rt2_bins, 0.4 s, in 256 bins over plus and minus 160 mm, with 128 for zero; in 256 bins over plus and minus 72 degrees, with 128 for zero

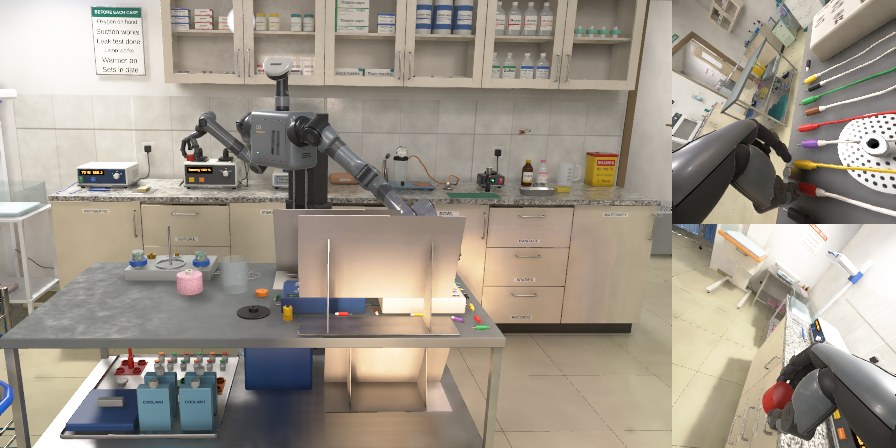R 87 -677 292, 0 0 -100, 45 -90 0, 32, tips 17 21 123, 26 70 125, 6 69 124, -14 43 57. L 23 860 30, -23 2 -97, -8 -100 0, 15, tips 17 -24 123, 26 -69 125, 6 -44 75, -13 -40 67. Base. Camera 1746 1869 656, -72 -65 -24, -67 74 2

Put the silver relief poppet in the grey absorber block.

0 128 128 128 128 128 128 208 128 128 128 128 128 128 128 128 128 128 128 128 128 128 128 128 128 128 235 128 123 128 127 133 128 128 128 128 128 128 128 128 128 128
